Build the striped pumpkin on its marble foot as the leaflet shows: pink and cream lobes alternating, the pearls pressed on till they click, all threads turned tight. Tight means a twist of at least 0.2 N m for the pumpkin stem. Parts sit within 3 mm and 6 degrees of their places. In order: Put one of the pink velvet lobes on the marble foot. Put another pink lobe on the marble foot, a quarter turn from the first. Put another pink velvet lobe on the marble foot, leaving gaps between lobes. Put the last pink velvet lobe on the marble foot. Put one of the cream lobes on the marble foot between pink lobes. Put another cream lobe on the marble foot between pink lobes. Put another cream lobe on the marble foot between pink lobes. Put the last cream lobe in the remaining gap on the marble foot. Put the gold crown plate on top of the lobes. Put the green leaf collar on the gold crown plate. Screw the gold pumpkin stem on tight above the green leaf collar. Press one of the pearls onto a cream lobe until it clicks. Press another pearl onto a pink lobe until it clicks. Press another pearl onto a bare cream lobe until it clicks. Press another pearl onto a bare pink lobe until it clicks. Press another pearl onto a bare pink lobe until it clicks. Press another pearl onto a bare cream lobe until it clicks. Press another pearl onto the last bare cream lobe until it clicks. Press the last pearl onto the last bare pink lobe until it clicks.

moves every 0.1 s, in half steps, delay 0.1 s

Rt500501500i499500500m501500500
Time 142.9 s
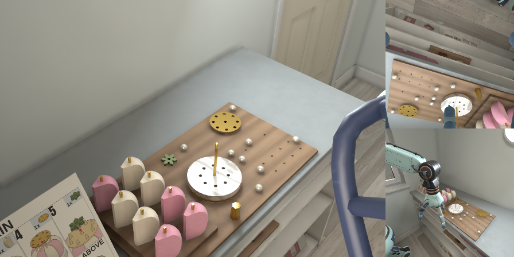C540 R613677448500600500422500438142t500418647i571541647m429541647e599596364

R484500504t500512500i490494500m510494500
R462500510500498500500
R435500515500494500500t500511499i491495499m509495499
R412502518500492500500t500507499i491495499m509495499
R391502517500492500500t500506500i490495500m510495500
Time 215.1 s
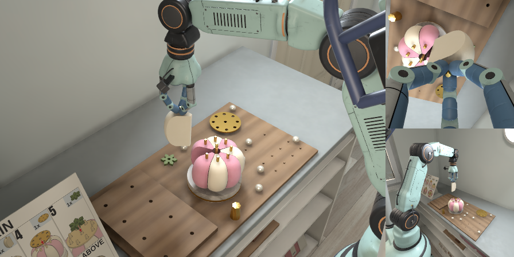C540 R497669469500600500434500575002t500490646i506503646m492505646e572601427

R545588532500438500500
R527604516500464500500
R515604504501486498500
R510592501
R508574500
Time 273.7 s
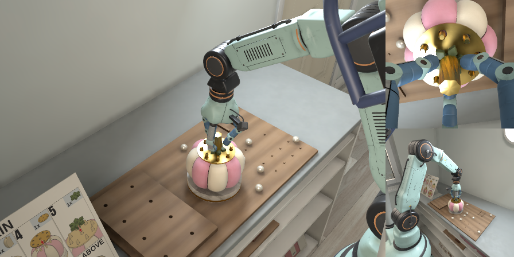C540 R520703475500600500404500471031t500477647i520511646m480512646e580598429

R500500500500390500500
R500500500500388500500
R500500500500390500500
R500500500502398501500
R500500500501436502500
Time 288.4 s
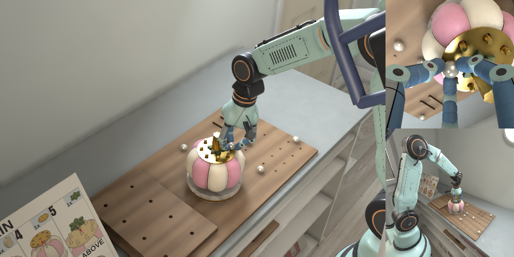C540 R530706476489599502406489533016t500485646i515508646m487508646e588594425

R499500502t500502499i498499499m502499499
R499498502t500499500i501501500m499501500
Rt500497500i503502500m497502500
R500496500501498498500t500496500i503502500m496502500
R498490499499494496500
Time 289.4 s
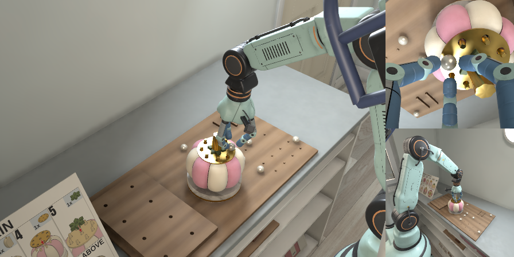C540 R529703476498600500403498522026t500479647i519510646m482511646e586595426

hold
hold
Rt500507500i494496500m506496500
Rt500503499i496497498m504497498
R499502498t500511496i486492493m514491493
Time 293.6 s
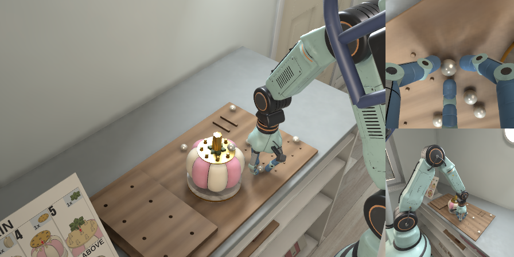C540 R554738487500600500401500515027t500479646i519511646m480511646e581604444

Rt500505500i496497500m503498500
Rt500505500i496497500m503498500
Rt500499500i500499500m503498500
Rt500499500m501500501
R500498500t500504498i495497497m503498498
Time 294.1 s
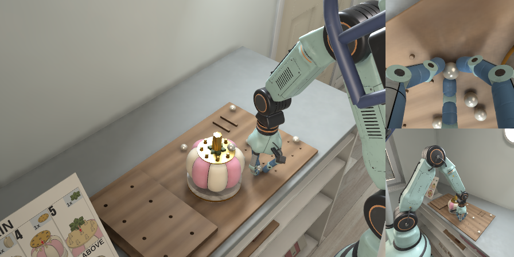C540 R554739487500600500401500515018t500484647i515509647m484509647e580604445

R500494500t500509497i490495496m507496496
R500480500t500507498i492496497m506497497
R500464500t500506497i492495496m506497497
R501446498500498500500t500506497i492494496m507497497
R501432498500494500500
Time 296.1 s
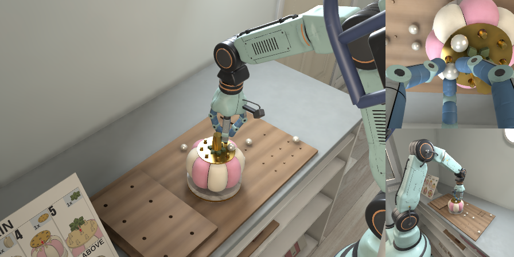C540 R526703483500600500407500463016t500486646i514508647m485509646e582598431

R504504501
R506508502
hold
R502502501
R502504501
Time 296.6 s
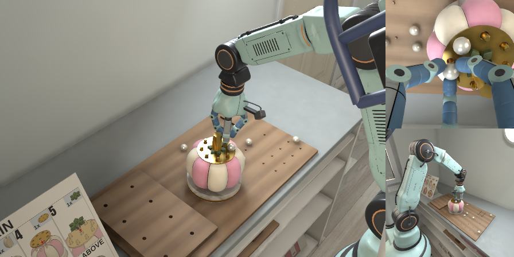C540 R527704483499600500407499463016t500486646i514508647m485509646e582598431

R500508500i491495495
R500510500
R500510500
R500506500
hold
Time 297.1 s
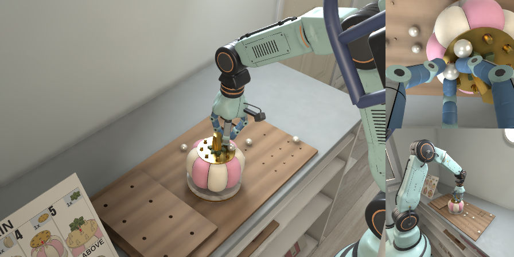C540 R527706483499600500407500463016t500486646i514509646m485509646e581598432

hold
Rt500503499i495497498m504499499
R500498500t500501500i499500500m501500500
R500496500t500498500i502501500m498501500
R500494500t500496500i503502500m497502500
R498492499500494500500t500495499i504502499m496502499
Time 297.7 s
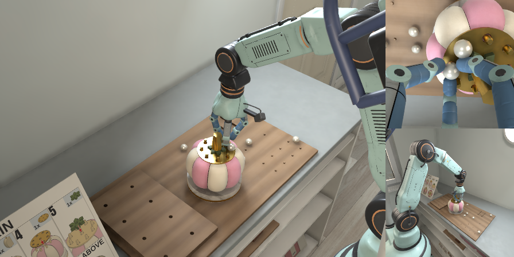C540 R527706483499600500407500463019t500485647i515509647m484509647e581598431

R496488499500486500500t500495500m497502500
R496488499501474498500i502501500m499500500
R496488499501468498500
R498494499500480500500t500499500
Rt500499500
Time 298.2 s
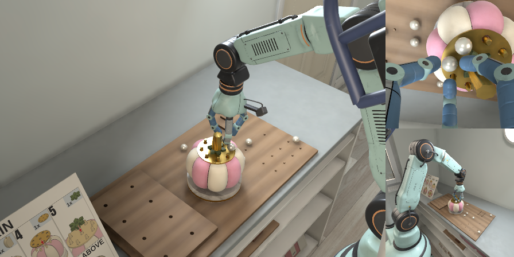C540 R526703483500600500415500448028t500479646i519511646m481511646e582598431

hold
R500500500500500500500
Rt500506500i495497500m505497500
Rt500504499i497498499m503499499
R498502499t500510496i488493494m512493494
R498504499t500504500i496497500m504498500
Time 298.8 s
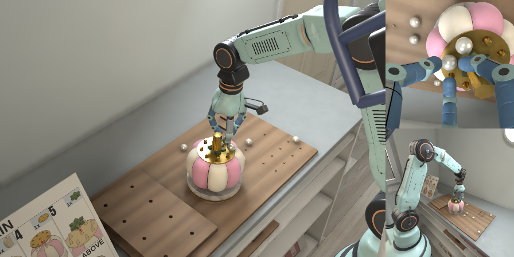C540 R526702483500600500416500446021t500482646i516510647m484509646e582598431

R500506500m501499501
R502510501m499501503
R500510500t500503501i498499501m502499501
R500510500t500501500i498499500m501499500
R500510500t500505498i493496497m506497497
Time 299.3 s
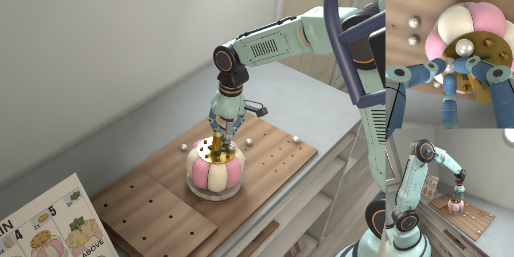C540 R526704483500600500416500446012t500486646i512507646m488507646e581598431

R501514498i494496496
R500518500
R498520499
R498522499m504497498
R500500500
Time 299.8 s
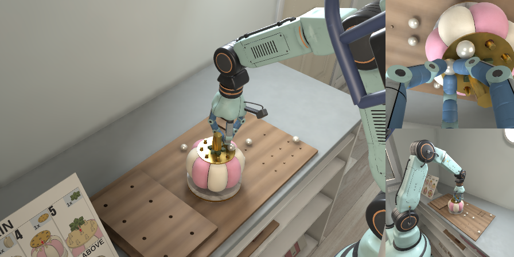C540 R526705483500600501416500446010t500487646i511507645m489507645e581598432

hold
R498504499i495497498m505497497
Rt500504498
hold
hold
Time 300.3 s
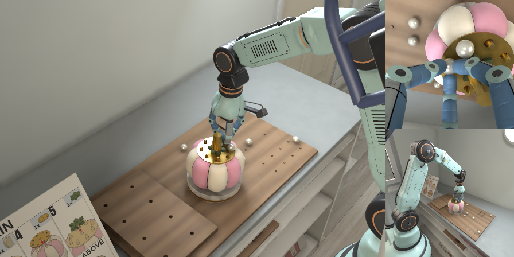C540 R526705483500600500416500446009t500487646i511506645m489506645e581598431

R499482498t500503499i497498499m502499499
R499458498t500501500i499500500m501500500
R500434500t500495501i504503501m496502501
R495428505498498499500t500485501i514508501m487507502
R469464529t500486501i513507501m487507502
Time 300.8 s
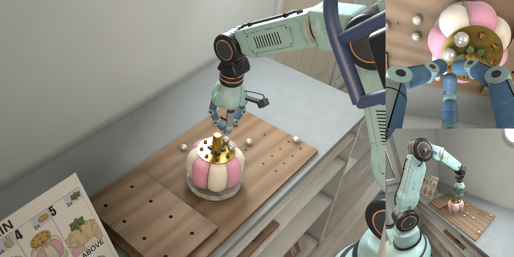C540 R526695483500600500416500446010t500486646i511507645m489507645e584597429

R443514552500498500500
R432554564500496500500t500496500
R429574565500496500500i502501501
R430582563
R433584560502496501500
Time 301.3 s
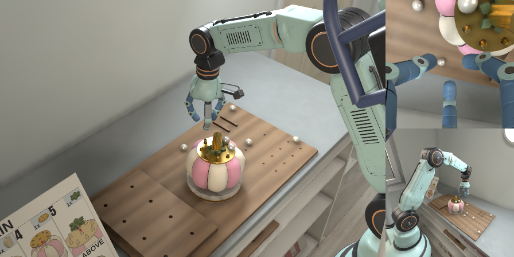C540 R510703497501600499418500443036t500474646i522513646m478513647e571607441

R441586554
R449590546501498502500
R469586529
R486576513
R496558505
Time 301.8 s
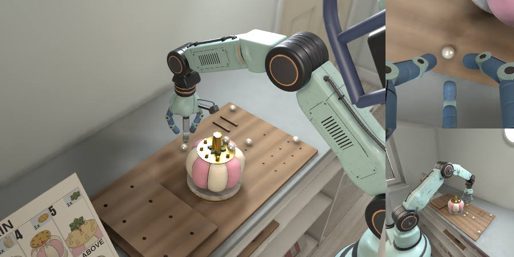C540 R497726508501600499419500442037t500474646i523513647m477513647e557627454

R500540500
R500522500
hold
R500500500500498500500
hold
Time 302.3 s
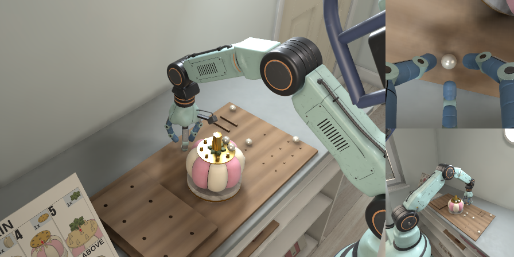C540 R497733508500600500419500442037t500474646i523513647m477513647e554631456

R500500500500500500500
R500502500t500504500i495497500m504497500
R500512500
R500520500t500504500i495497500m504498500
R498524499t500504500i495497500m505498500
R498524499t500504500i495497500m505498500
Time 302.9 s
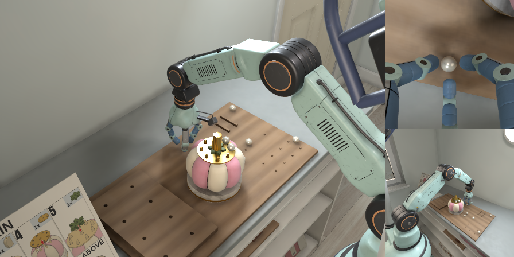C540 R497736508500600500419500441028t500477646i519511647m481511647e554632457

R500516500t500504500i495497500m504497500
Rt500504501i495497500m504497500
Rt500504500m502498500
Rt500502499i496497498m504498498
Rt500505497i492495495m508495496
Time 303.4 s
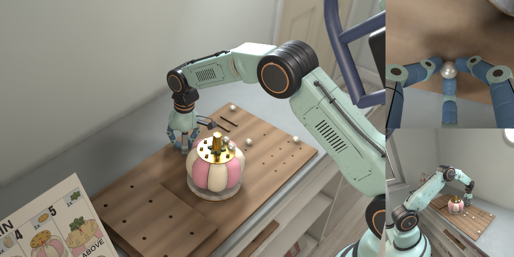C540 R497739508500600500419500441018t500482647i514508648m485509647e553634457

Rt500508495i488493492m512493493
R500498500
R500494500i490494494m511495494
R500480500
R500462500
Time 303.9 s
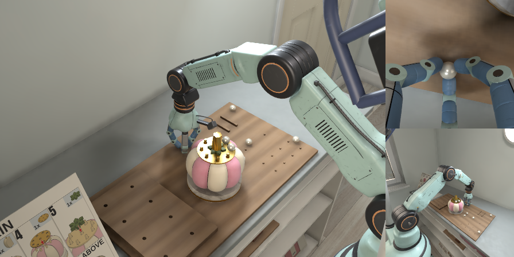C540 R497738508500600500419500441016t500482646i512507646m486508646e554633457

R500442500500498500500
R501426498500494500500
R506408493500484500500
R515396485500472500500
R535402464500462500500
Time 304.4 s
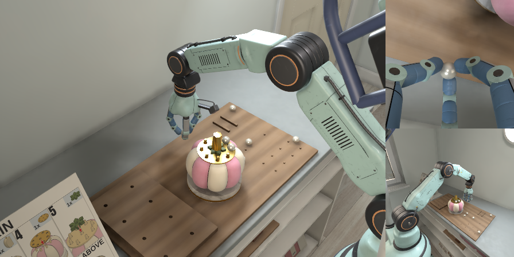C540 R497721508500600500423500437016t500482646i512507646m486508646e557626453

R554420441498458499500
R566442429498458499500
R569460426501462498500
R563476433501472498500
R551488446499480498500
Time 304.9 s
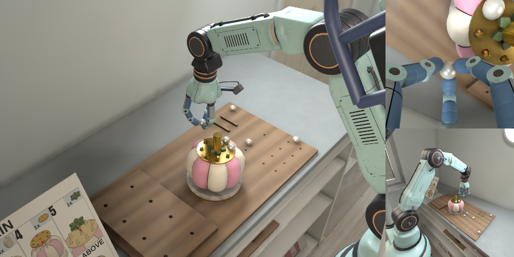C540 R512702493499600501450500413016t500482646i512507646m486508646e572605439

R530506469
R510520488498496499500
R501518498498498499500
hold
hold
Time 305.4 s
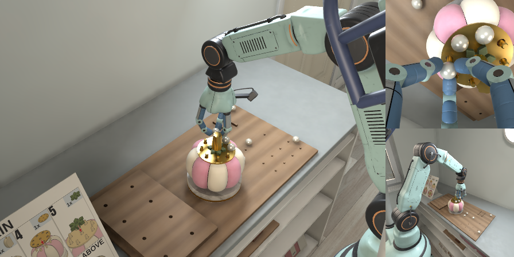C540 R519703485500600500459500409016t500482646i512507646m486508646e577601434

hold
R500502500i491493495
R501506498
R501510498
R501510498
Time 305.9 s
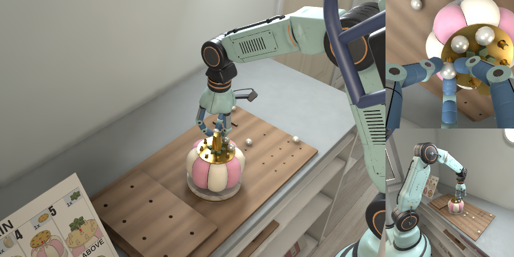C540 R519704485500600500459500409016t500482646i513507646m486508646e577601434

R500510500
R500510500
R500510500
hold
hold
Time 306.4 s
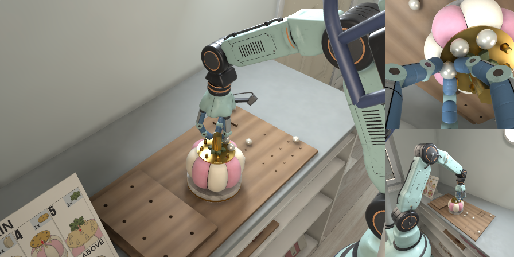C540 R519706485500600500459500409016t500482646i513507646m486508646e576601435

hold
Rt500504499i495497498m505497498
R500498500t500501500i499500500m501500500
R500496500t500498500i502501500m498501500
R500494500t500497500i503502500m497502500
R500492500500494500500
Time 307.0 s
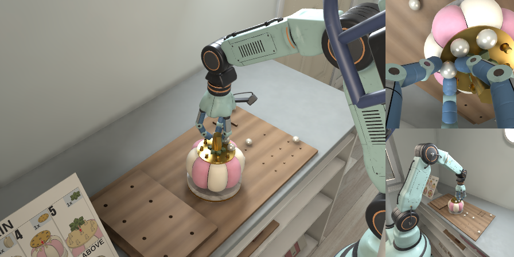C540 R519706485500600500459500409020t500480646i515508647m485509647e576601435

R500488500500486500500
R500486500500474500500i503502500m498501500
R500486500500468500500i503502500m498501500
R500492500500478500500
hold
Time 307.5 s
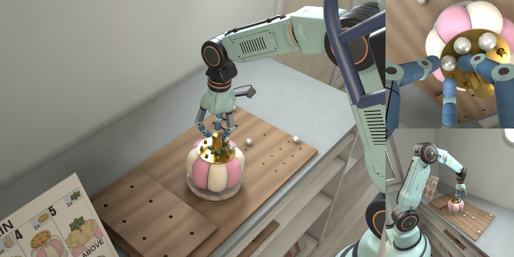C540 R519702485500600500478500403026t500478646i518510647m482510646e577601434

hold
Rt500506500i494497500m505497500
R500502500t500502499i496498498m503498499
Rt500510496i486493493m513493494
R499504502t500504500i495498500m504498500
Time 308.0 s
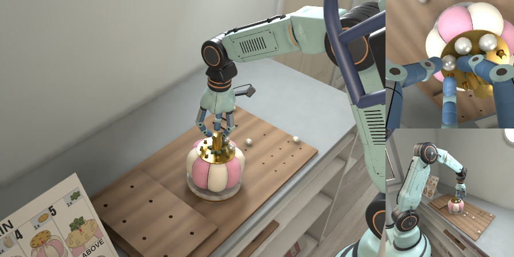C540 R519703485500600500479500402017t500483645i513507645m486508645e577601434

R499508502t500502502i499500502
R500510500t500500502i502501503m499501503
R500510500t500503501i499499501m502499501
R500510500502500501500t500509496i489494495m510494495
R500512500t500506497i492495496m507495496
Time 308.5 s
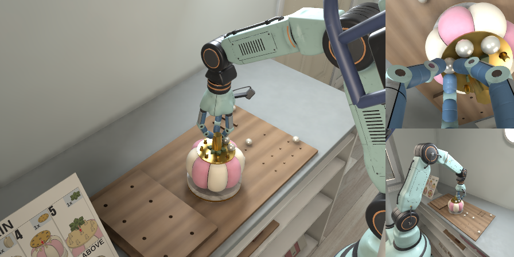C540 R519705485500600500479500402010t500487647i511507646m489507647e577601434

R500516500t500504497i494496496m505496496
R500520500m505497497
R500522500t500504498
R499500502
R499500502i494496498
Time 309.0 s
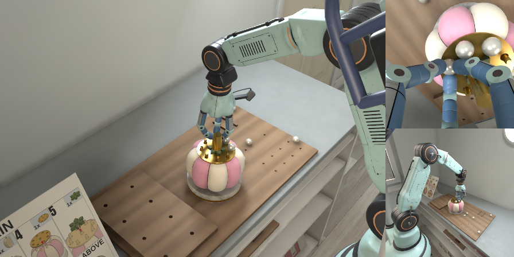C540 R519705485500600501479501402010t500487646i511506645m489507645e577601434

hold
R500504500i493496497
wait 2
R500500500i494496497
R501484502500502500500t500502500i497498499m502498499
R507470510500504500500t500499500i501500500m499500500
R527476537499514502500t500495501i506503501m495503501
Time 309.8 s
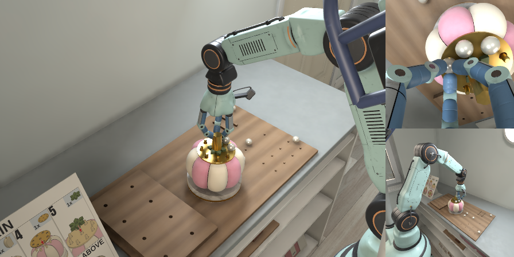C540 R519703486500600501478501402004t500489645i508505645m492505645e578600434

R547498561500524500500t500486501i514508502m487508502
R557530577500536500500t500487501m488507501
R554558574500546500500i509505501
R536586548500546500500i505503500
R517604521500538500500m498501500
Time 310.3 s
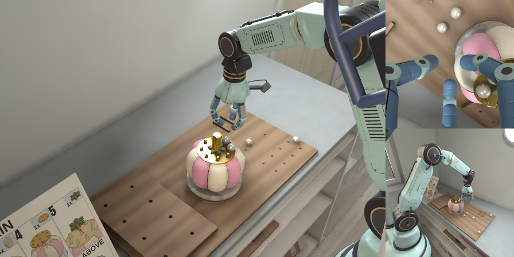C540 R531707501499600500453500412033t500475646i521512647m479512646e579603441

R505598505502524499500t500499500
R500584500502512499500
R500560500
R500542500
R500522500
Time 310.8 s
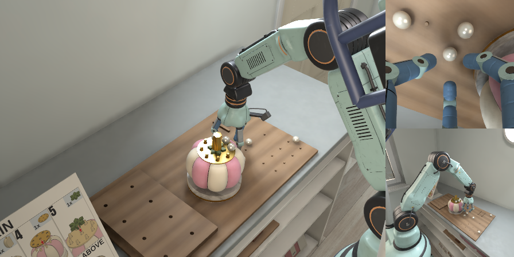C540 R533731504500600500436500423037t500473647i523513646m477513646e573612451

hold
hold
hold
R502510499t500505500i496498500m504498500
R504520495
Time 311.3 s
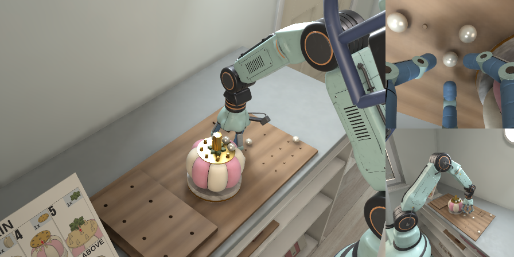C540 R533733504500600501437500423037t500473647i523513646m477513646e572613452

R503524497t500505500i496498500
R501522498t500505500i496498500m504498500
R500516500t500505500i496498500m504498500
Rt500505500i496498500m504498500
Rt500505500i496498500m504497500
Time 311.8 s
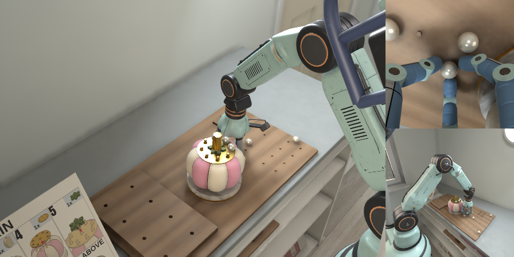C540 R533739503500600500437500423023t500482647i517510646m483510646e571615453

Rt500505500i496497500m504497500
Rt500501500i496497500m500499500
Rt500503498i497498498m503498498
R500498500t500506497i493496496m508495496
R500494500t500507497m509495496
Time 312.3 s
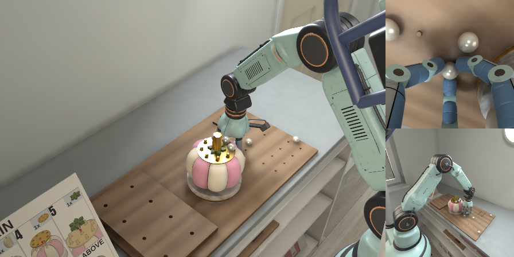C540 R533739503500600501437500423018t500484647i515509647m485509647e571615453

R500478500
R500460500
R500438500500504500500
R500418500500510500500t500506497m508495496
R497398497498532499500i493496496
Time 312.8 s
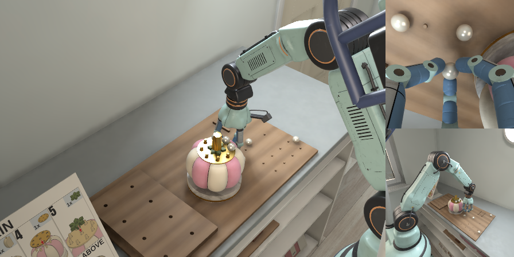C540 R533728503500600501435500424016t500485647i514508646m485509647e573611450

R492388491498558499500t500507497i491495496m510494495
R476394476498574499500t500508496i490495495m511493494
R458414457498578499500
R438444441498578499500
R427472429498576499500
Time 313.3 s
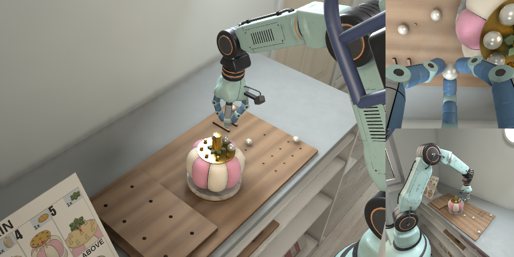C540 R527701496500600501404500473016t500485646i514508646m486509646e579602439

R430492432500560500500
R442500442500544500500
R464512465498526501500
R487524486498510501500
R499520498
